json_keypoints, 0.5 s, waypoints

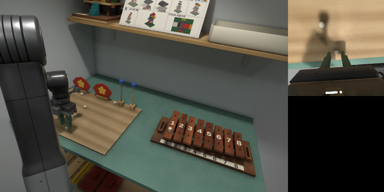R 374 289 46, 0 0 -100, -1 -100 0, 32. Base. Camera -81 -255 606, 80 30 -51, 40 -91 9
{"arm": {"points": [374.4, 288.8, 165.6, 374.1, 315.2, 45.6, 373.9, 263.1, 45.5]}, "base": [0.0, 0.0, 0.000]}

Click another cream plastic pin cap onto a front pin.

{"arm": {"points": [376.5, 288.5, 144.0, 376.2, 314.9, 24.1, 375.9, 262.8, 24.0]}}
